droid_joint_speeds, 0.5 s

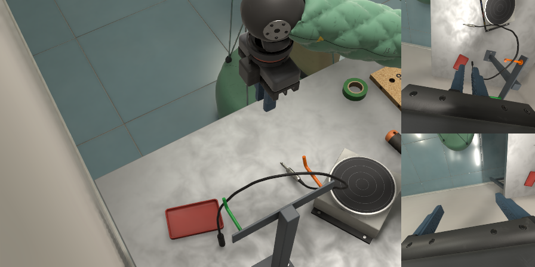R joints 132 25 -89 105 -48 98 -97, 542 50 548, 0 0 -100, 0 100 0, 110. L joints 140 85 -112 109 104 -114 22, 562 610 385, 0 0 -100, 8 100 0, 16. Torso joints 557. Camera 903 1032 1113, -24 -49 -84, -85 53 -6

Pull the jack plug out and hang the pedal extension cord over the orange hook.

done
